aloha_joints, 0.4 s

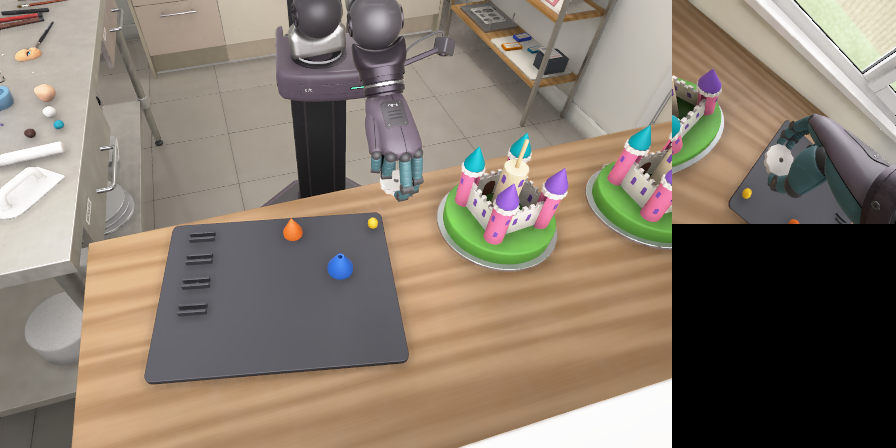R joints -16 21 -10 94 9 29 -9, 610 94 167, 0 0 -100, 99 16 0, 45, tips 15 14 125, 24 72 126, 6 74 125, -10 42 56, -22 42 51. Torso joints 658. Camera 1131 -51 678, -65 5 -76, 9 100 -1
[-0.274, 0.366, -0.175, 1.636, 0.165, 0.502, -0.151, 0.46, 0.015, 0.014, 0.125, 0.024, 0.072, 0.126, 0.006, 0.074, 0.125, -0.010, 0.042, 0.056, -0.022, 0.042, 0.051, 0.658]

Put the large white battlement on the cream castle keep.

[-0.570, 0.361, -0.251, 1.497, -0.026, 0.655, 0.189, 0.31, 0.015, 0.025, 0.123, 0.023, 0.065, 0.124, 0.006, 0.069, 0.124, -0.011, 0.043, 0.055, -0.022, 0.042, 0.051, 0.658]
